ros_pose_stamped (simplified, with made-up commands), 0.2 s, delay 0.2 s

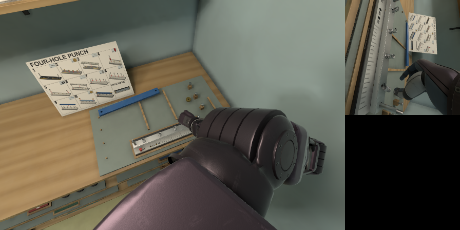R 271 -360 108, 17 -59 -79, 96 28 0, 12, tips 13 21 104, 13 57 105, 5 36 63, -8 34 55, -17 33 50. Base. Head -48 60. Camera 93 -53 762, 33 -37 -87, -75 -67 0
pose: {position: {x: 0.2710, y: -0.3604, z: 0.1085}, orientation: {x: 0.567, y: 0.757, z: -0.194, w: 0.260}}
gripper: {position: 0.0125}
thumb: {thumb_x: 0.0129, thumb_y: 0.0214, thumb_z: 0.1043}
index: {index_x: 0.0130, index_y: 0.0565, index_z: 0.1052}
middle: {middle_x: 0.0053, middle_y: 0.0364, middle_z: 0.0625}
ring: {ring_x: -0.0079, ring_y: 0.0339, ring_z: 0.0552}
little: {little_x: -0.0175, little_y: 0.0327, little_z: 0.0499}
base: {forward: 0.0000, left: 0.0000, turn_left: 0.000}
head: {pan: -0.843, tilt: 1.051}

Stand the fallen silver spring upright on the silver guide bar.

pose: {position: {x: 0.2671, y: -0.3706, z: 0.1074}, orientation: {x: 0.448, y: 0.791, z: -0.204, w: 0.362}}
gripper: {position: 0.0124}
thumb: {thumb_x: 0.0129, thumb_y: 0.0221, thumb_z: 0.1042}
index: {index_x: 0.0129, index_y: 0.0559, index_z: 0.1050}
middle: {middle_x: 0.0052, middle_y: 0.0372, middle_z: 0.0622}
ring: {ring_x: -0.0080, ring_y: 0.0340, ring_z: 0.0543}
little: {little_x: -0.0178, little_y: 0.0331, little_z: 0.0494}
head: {pan: -0.841, tilt: 1.050}
